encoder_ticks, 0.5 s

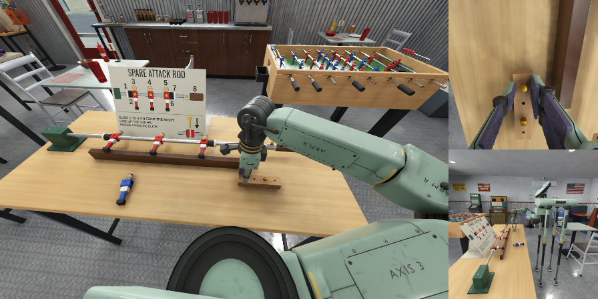R joints 79 103 -73 138 -69 91 -29, 527 -35 50, 0 0 -100, 100 1 0, 25. Torso joints 605. Base. Camera 235 8 493, 67 7 -74, 10 -99 0
2946,3219,1219,3619,1268,3087,1715,25,605,0,0,2048

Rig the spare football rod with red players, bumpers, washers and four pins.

2946,3219,1219,3619,1268,3087,1715,0,605,0,0,2048
